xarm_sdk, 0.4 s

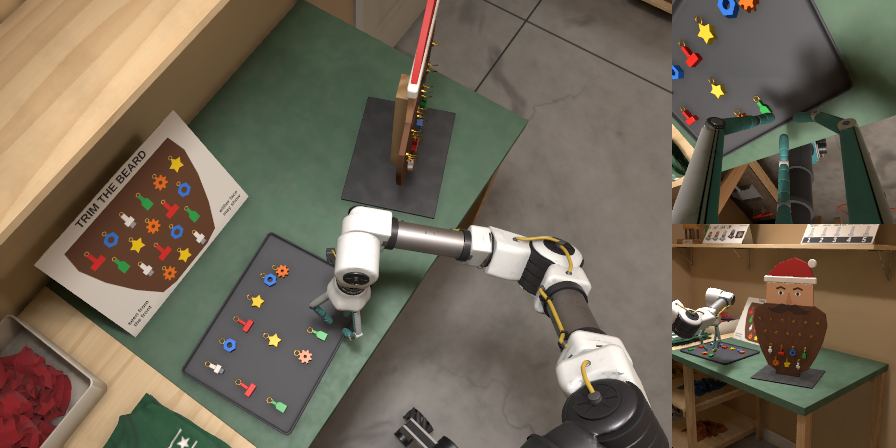R 464 -100 65, -2 19 -98, -70 -70 -12, 33, tips 0 -23 199, 20 12 200, -19 11 199. Base. Camera 195 87 1415, 31 -23 -93, -66 -75 -3
arm.set_servo_cartesian([464.1, -99.5, 65.3, -172.9, 8.3, -44.1])
arm.set_gripper_position(158)
arm.move_thumb(0.0, -22.9, 199.2)
arm.move_index(19.7, 11.6, 199.5)
arm.move_middle(-19.4, 11.0, 199.1)
base.move(0.0, 0.0, 0.0)

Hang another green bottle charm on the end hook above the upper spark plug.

arm.set_servo_cartesian([477.0, -50.5, 46.7, -179.8, 0.8, -44.6])
arm.set_gripper_position(161)
arm.move_index(20.3, 11.7, 199.4)
arm.move_middle(-19.3, 10.9, 199.5)
base.move(0.1, -0.1, 0.0)
